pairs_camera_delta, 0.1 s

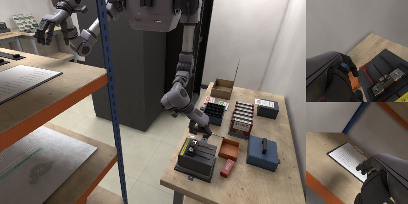R -408 -254 821, -12 95 30, -32 25 -91, 96, tips 15 -12 123, 26 105 124, 5 106 125, -16 106 122, -40 102 103. L 224 162 924, 12 85 51, -88 -14 46, 15, tips 16 -27 108, 23 -71 110, 5 -43 74, -11 -40 66, -27 -38 60. Base. Camera 755, 0 -85 -52

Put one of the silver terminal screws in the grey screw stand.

R: position x=+0 y=+0 z=+0 rotation rx=+0.1 ry=+0.0 rz=-0.1 | L: position x=-23 y=+10 z=-12 rotation rx=+0.1 ry=-9.1 rz=+2.4 grip=-3 thumb thumb_x=+0 thumb_y=+1 thumb_z=+0 index index_x=+0 index_y=+1 index_z=-1 middle middle_x=+0 middle_y=+0 middle_z=+0 ring ring_x=+0 ring_y=+0 ring_z=+0 little little_x=+0 little_y=+0 little_z=-1 | base forward=+0 left=+0 turn_left=+0.0
